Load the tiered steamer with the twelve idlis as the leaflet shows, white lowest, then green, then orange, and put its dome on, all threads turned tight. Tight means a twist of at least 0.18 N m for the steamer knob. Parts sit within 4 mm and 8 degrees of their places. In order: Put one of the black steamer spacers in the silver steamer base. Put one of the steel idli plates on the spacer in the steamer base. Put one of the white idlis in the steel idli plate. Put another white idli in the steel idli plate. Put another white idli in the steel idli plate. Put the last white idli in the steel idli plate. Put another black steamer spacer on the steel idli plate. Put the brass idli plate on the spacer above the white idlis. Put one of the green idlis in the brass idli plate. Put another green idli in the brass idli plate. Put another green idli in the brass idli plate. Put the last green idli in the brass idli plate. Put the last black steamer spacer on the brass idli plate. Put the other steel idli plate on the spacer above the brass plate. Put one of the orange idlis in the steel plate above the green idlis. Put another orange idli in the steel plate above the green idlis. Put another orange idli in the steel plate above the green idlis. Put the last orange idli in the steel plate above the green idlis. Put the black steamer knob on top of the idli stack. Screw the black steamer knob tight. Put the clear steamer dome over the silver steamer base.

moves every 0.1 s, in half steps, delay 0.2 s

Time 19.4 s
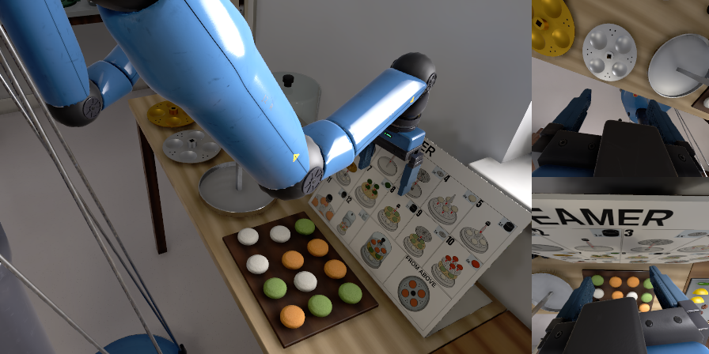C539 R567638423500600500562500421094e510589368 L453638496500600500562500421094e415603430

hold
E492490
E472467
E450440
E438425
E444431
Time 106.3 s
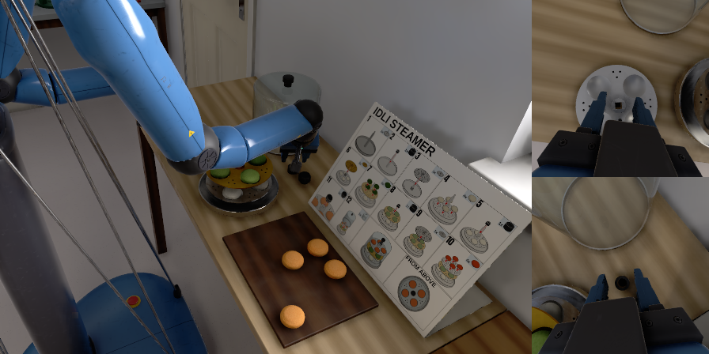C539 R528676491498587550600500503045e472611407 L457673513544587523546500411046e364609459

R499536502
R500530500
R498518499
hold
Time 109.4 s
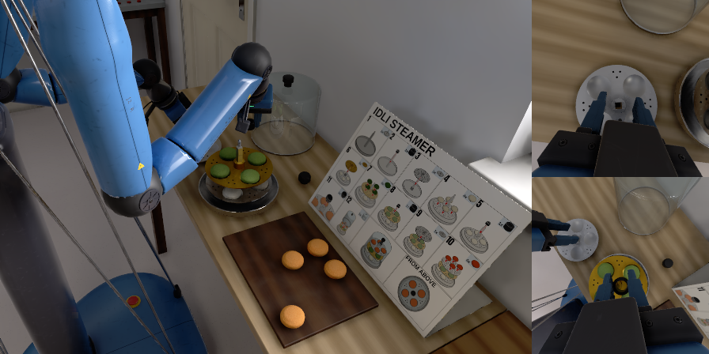C539 R493638470499587550600499503026e446618383 L457673513544587523546500411046e364609459

hold
R500502500
hold
R498502499
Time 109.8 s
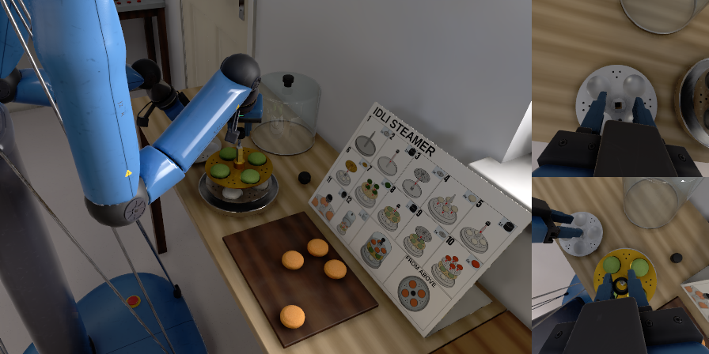C539 R491641469498587550600500504026e445618381 L458673513544587523546500411046e364609459

R498512499
R500526500
R500532500
R500536500 L500502500
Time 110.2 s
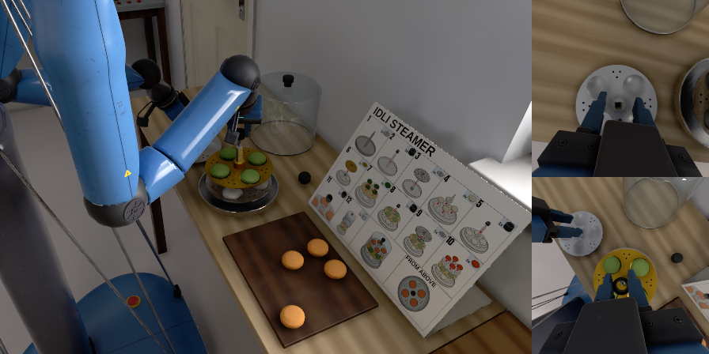C539 R491643468498587550600500504026e444618380 L457673513544587523546500411046e364609459

R500542500 L500516500
R500546500 L500532500
R500548500 L500536500
R500544500 L500530500
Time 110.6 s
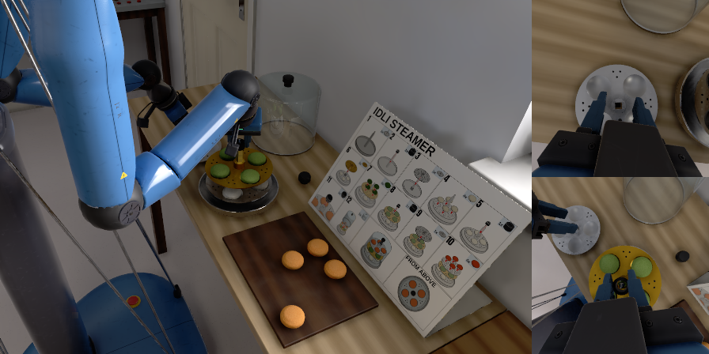C539 R491652469498587550600500504026e442618378 L458675513544587523546500411046e364610460

R501526498 L500518500
hold
hold
R498500499500500500516 L498500499503500499472
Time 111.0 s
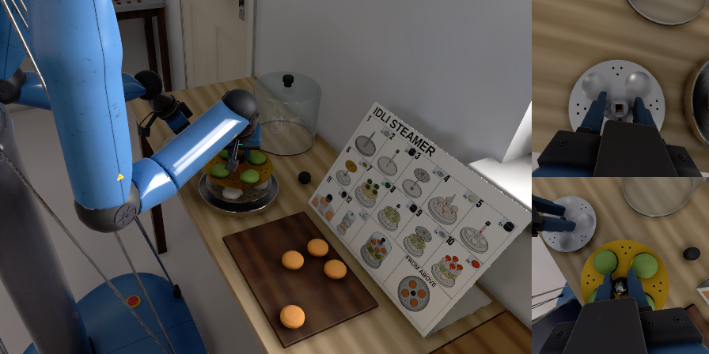C539 R491659469498587550600500504026e442618378 L458681513544587523546500411046e365610460

hold
L500500500500500500500
hold
hold
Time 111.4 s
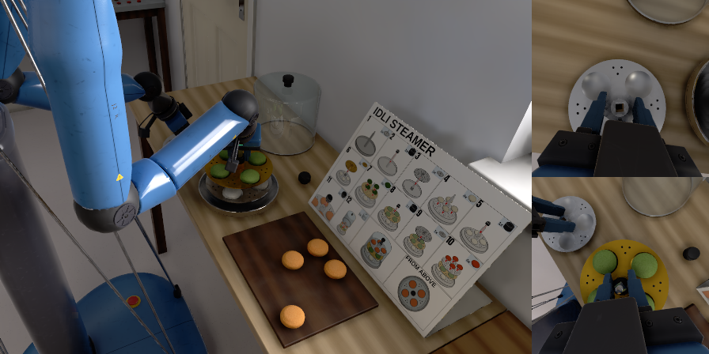C539 R491659469499586550600500503026e442618377 L458681513545586524546501411046e365610460

hold
hold
hold
R501476494 L502472496
R503454479500500500518 L506444492500502500500
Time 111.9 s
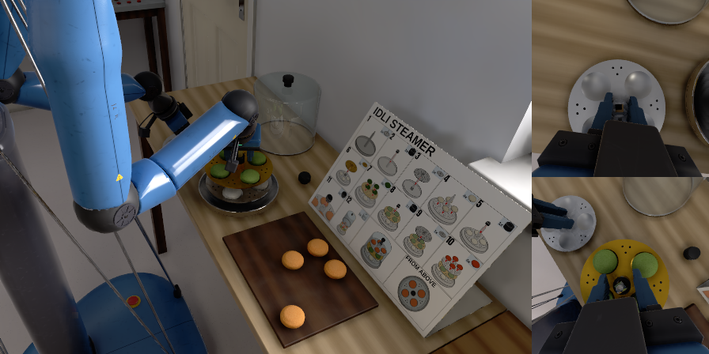C539 R491659468498587550600500504042e442618377 L458681513545586523546500411027e365610460

R509456449 L519424476500504500500
R521472421497502501500 L532414458500504500500
R544498415493504501500 L540412446500504500500
R565526423489506499500 L543414443500506500500
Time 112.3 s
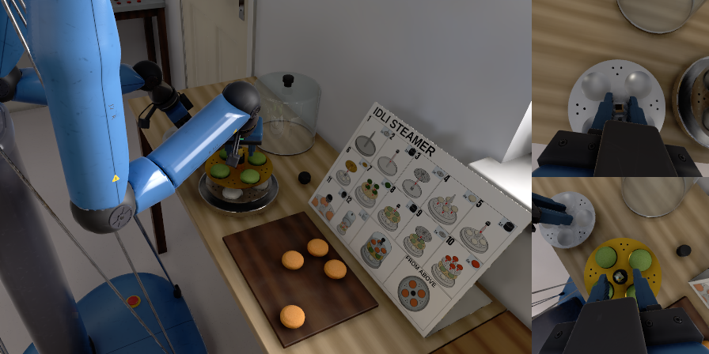C539 R493652461498587550600500503043e438617375 L460668509545587522544500410027e361610465

R575538428487506500500 L546418442500506500500
R575540428487506500500 L548418443498506499500
R576540426487506500500 L550420440498506499500
R575540425487506500500 L550424435500506500500
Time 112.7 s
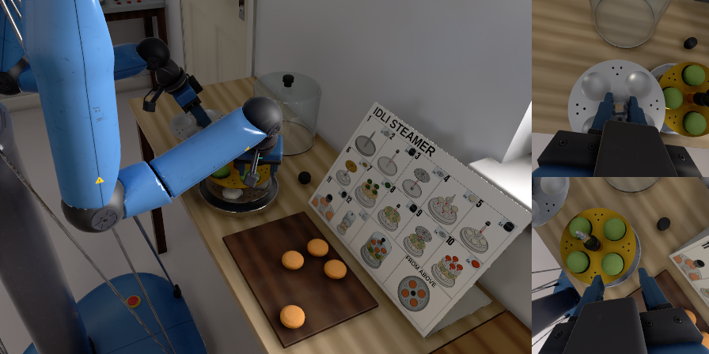C539 R504655446500590544600500500060e438618378 L468652499545587521541501409027e364612474

R575538425487506498500 L554436426500508500500
R574538425487506498500 L558452422498508499500
R574538427488508501500 L562480419498508499500
R569536431488506501500 L561508421500508500500
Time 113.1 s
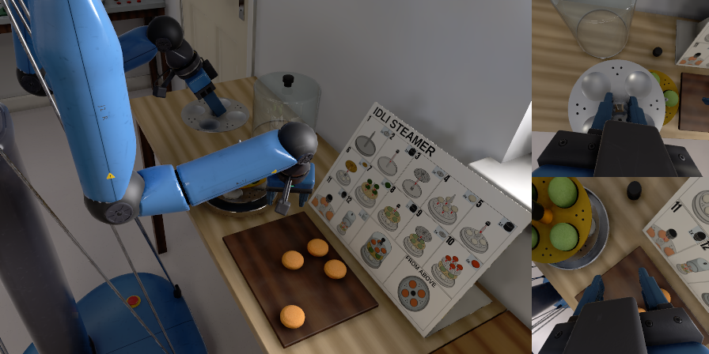C539 R521664430501593537600500496060e445618383 L479636485546587519537501407027e379616481

R554530444489504499500 L548522439500506500500
R536520462492504498500 L530522461
R519508480 L511514481498502499500
hold
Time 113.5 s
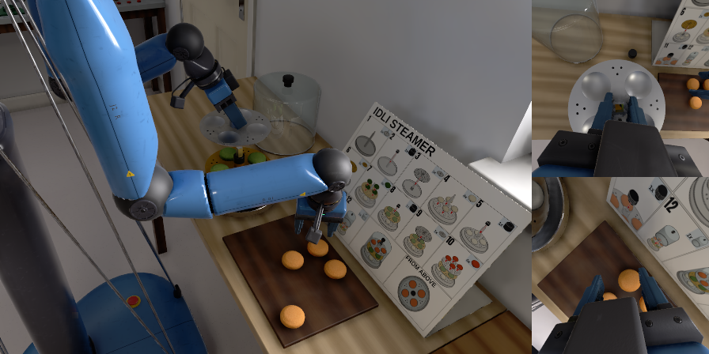C539 R535672416502596530600501492060e455618385 L492636469547587517533501405027e394618480

hold
L500498500
L500500500
L500510500
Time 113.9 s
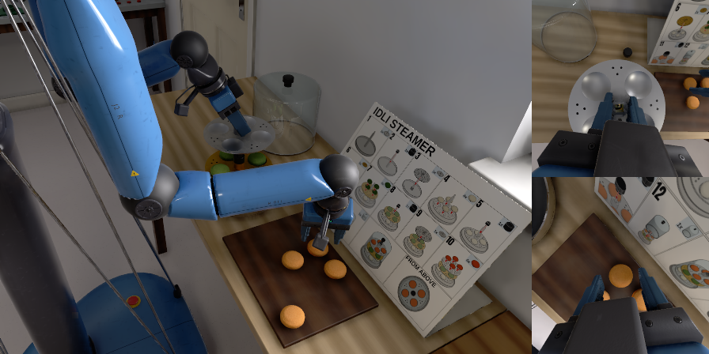C539 R538673414503596528600500491060e457618385 L493638467547587516532500405027e396618480

L500520500
L500528500
R500502500 L499530502
R499518502499500502500 L499530502
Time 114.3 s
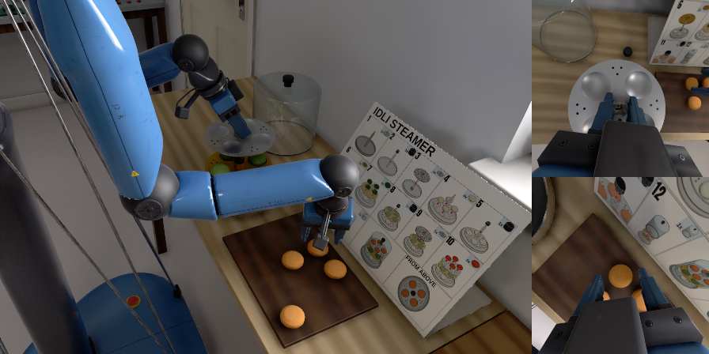C539 R538673414503596528600500490060e457618385 L494642467547587516532500405027e394618480

R499534502 L498530499
R497538501 L500530500
R497532501 L500528500
R498518499 L500514500
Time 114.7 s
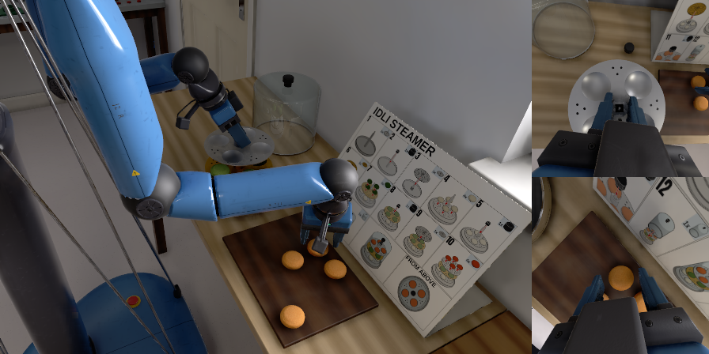C539 R538677414502596527600500491060e457617385 L494648467547587516532500405027e392618481

R500506500
L500498500
R500498500500500500479 L500500500500500500515
hold
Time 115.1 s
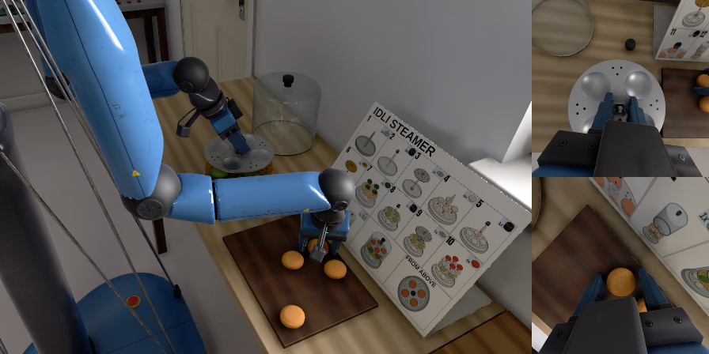C539 R537681414502596527600500490060e457617385 L494652467547587516532500405027e391618481

hold
R500500500
hold
hold
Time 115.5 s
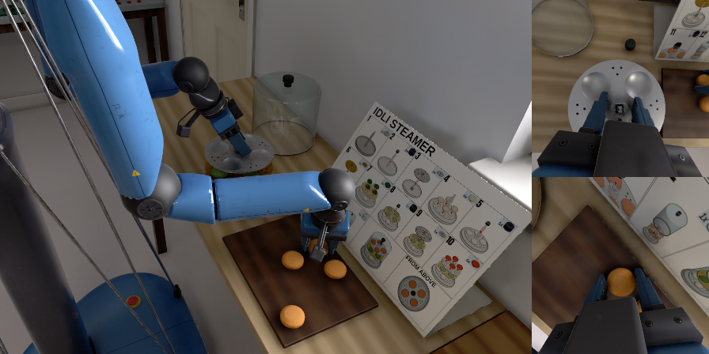C539 R537681414502596527600500490045e457617385 L494652467547587516532500405042e391618481

hold
hold
hold
R498478504 L494478499
R497454510 L485456499500502500510
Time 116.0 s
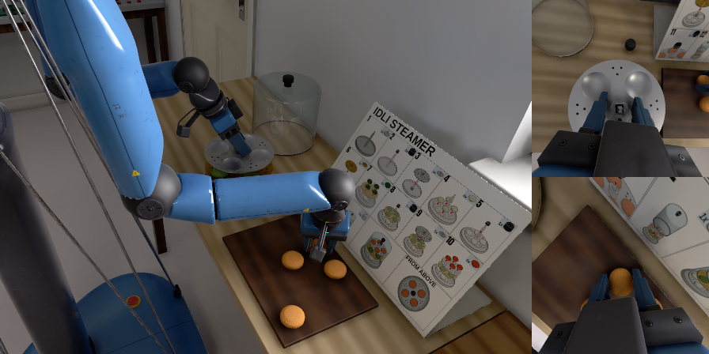C539 R537681414502596527600500490040e457617385 L494652467547587516532500405042e391618481

R492442534 L467446504501504498500
R484440559 L455450516503506495500
R481442575 L479462548503510490500
R479448583 L514474580503514486500
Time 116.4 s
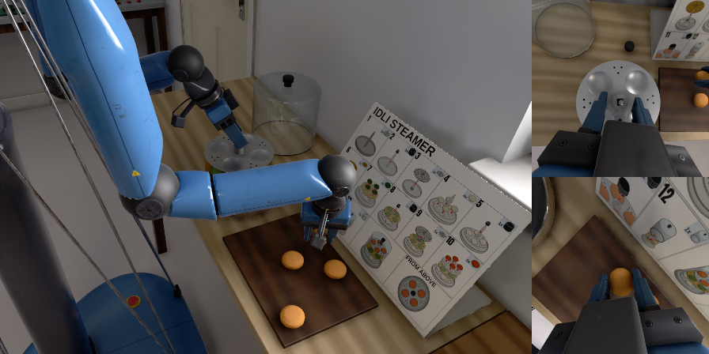C539 R537673417502596527600500490039e457618385 L490644467548586515530500405051e389618482

R478452585 L534480595503516484500
R478454585 L536480595505516485500
R479454583 L535478593503516484500
R479452583 L535478593502516483500
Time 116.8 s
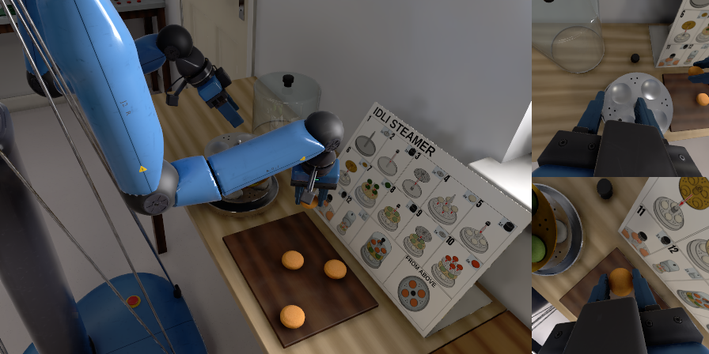C539 R531660437503596527600500490039e458617389 L491637484559580511519500402052e382617479

R472456584 L534478595502516483500
R463460584 L532478594503516484500
R453468582 L532478589503514486500
R446474578 L530482584500514487500
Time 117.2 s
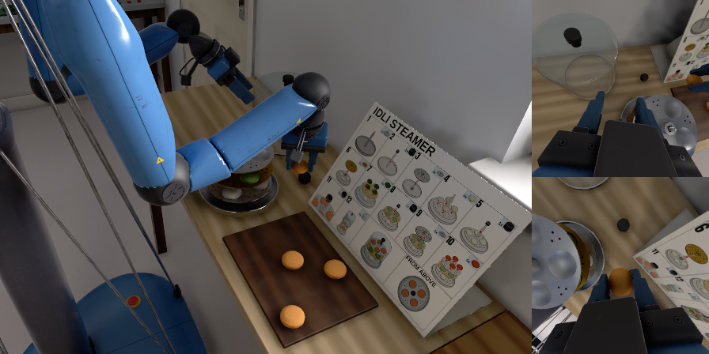C539 R525650455503596527600500490039e462616395 L498632505569572504506500400052e389618476

R435484569 L523486567499512488500
R425492561 L516488545500508491500
R420502550 L507492521
R421510539
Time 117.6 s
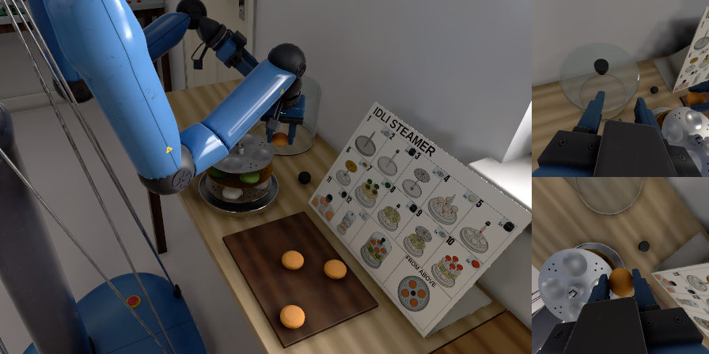C539 R514646470502596527600500490039e461616399 L503629520575566497497499400052e397618479

R436512526
R456508516
R478504509
hold
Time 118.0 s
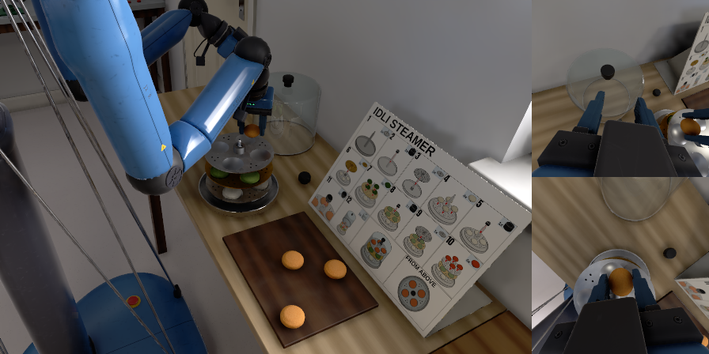C539 R496647479503596527600500490039e455616398 L504628523576565496495500400052e399618481

hold
hold
R501510498
R501522498
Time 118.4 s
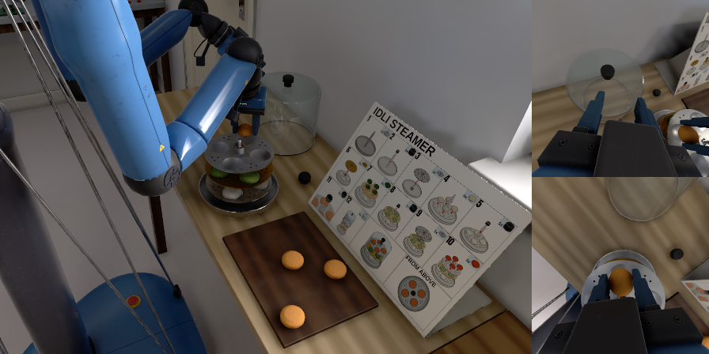C539 R495648480502596527600500490039e455617398 L504628523576565496496500400052e399618481

R499524497
R500520500501500498517
hold
R500502500
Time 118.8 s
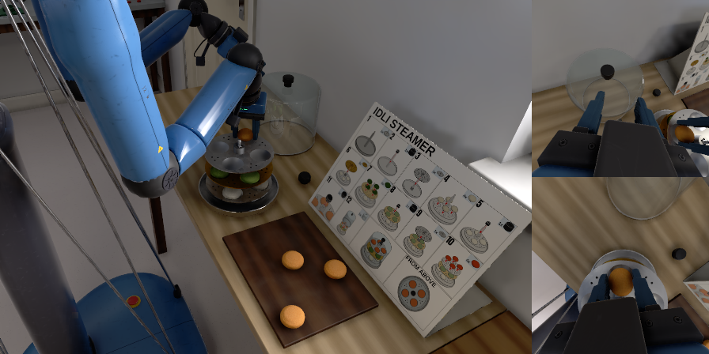C539 R495652480502596527600501490039e454617397 L504628523576565496496500400052e399618481

hold
R498496499
R500478496
R500460487500498500503
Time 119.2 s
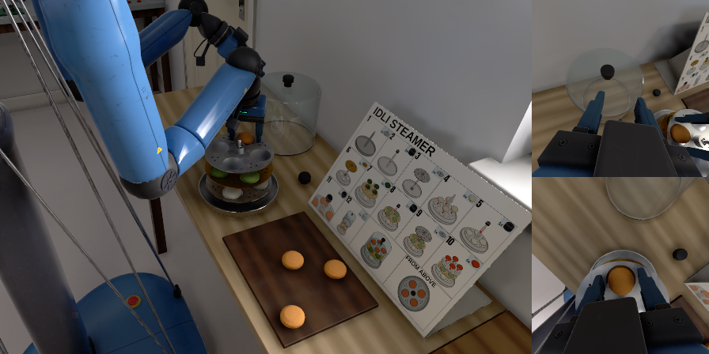C539 R495653480503596528600500490056e454617397 L504628523576565496496500400052e399618481

R497462456500494500500
R493478423500490500500
R493492405500488500500
R494498399500488500500
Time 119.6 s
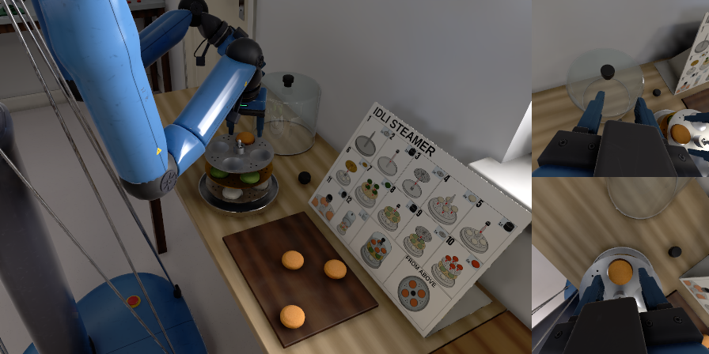C539 R495647475502596528600500492059e453617395 L504628523576565496496500400052e399618481

R496504398499488502500
R502510401497488501500
R513518404498486499500
R522524406500486500500
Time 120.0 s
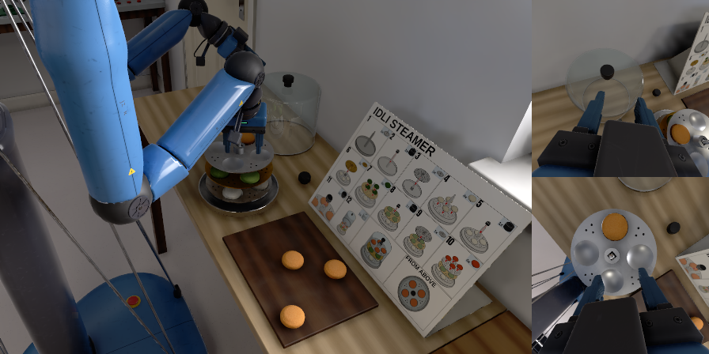C539 R494646451499596528600500503059e442618379 L504628523576565496496500400052e399618481

R531532410500488500500
R539540416498488499500
R547546423498488499500
R553548428498488499500
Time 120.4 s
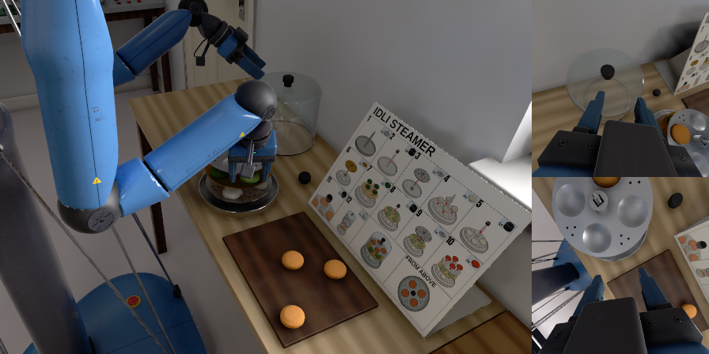C539 R500652431496596528599500513059e434617377 L504628523576565496496500400052e399618481

R558552432498488499500
R560554436498488499500
R559552440498490499500
R555548442498490499500
